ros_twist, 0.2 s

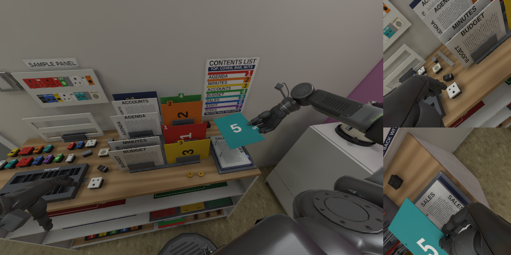R 371 -469 194, 22 93 -29, 8 -31 -95, 0, tips 16 42 123, 22 54 125, 5 51 125, -13 48 121, -27 50 109. L 359 267 144, 0 0 -100, -94 34 0, 96, tips 15 12 123, 21 -106 124, 4 -106 125, -13 -107 122, -28 -104 102. Base. Camera 74 -36 580, 67 -31 -67, -41 -91 1

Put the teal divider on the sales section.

right_twist: {linear: {x: 0.001, y: -0.015, z: -0.051}, angular: {x: 0.04, y: 0.00, z: -0.06}}
right_gripper: {position: 0.000}
right_thumb: {thumb_x: 0.000, thumb_y: 0.000, thumb_z: 0.000}
right_index: {index_x: 0.000, index_y: 0.000, index_z: 0.000}
right_middle: {middle_x: 0.000, middle_y: 0.000, middle_z: 0.000}
right_ring: {ring_x: 0.000, ring_y: 0.000, ring_z: 0.000}
right_little: {little_x: 0.000, little_y: 0.000, little_z: 0.000}
left_twist: {linear: {x: 0.002, y: -0.001, z: 0.000}, angular: {x: 0.00, y: 0.00, z: 0.00}}
left_gripper: {position: 0.096}
left_thumb: {thumb_x: 0.000, thumb_y: 0.000, thumb_z: 0.000}
left_index: {index_x: 0.000, index_y: 0.000, index_z: 0.000}
left_middle: {middle_x: 0.000, middle_y: 0.000, middle_z: 0.000}
left_ring: {ring_x: 0.000, ring_y: 0.000, ring_z: 0.000}
left_little: {little_x: 0.000, little_y: 0.000, little_z: 0.000}
cmd_vel: {linear: {x: 0.000, y: 0.000}, angular: {z: 0.00}}
